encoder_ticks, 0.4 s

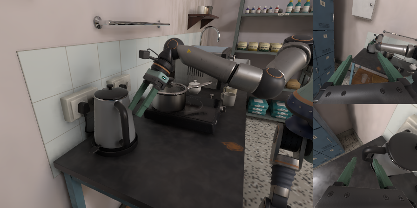R joints 75 17 73 80 142 87 -52, 450 -685 191, 53 -33 -78, -57 -82 -5, 52. L joints 24 22 2 132 -88 74 -3, 376 63 342, 26 -96 -7, -91 -27 32, 80. Torso joints 311. Camera 887 -408 436, -83 -39 -40, -43 90 1
2897,2240,2884,2960,3664,3032,1456,52,2319,2296,2067,3552,1043,2895,2017,80,311

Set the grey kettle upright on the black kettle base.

2971,2223,2835,3065,3590,3144,1410,70,2323,2297,2067,3552,1043,2895,2021,80,309
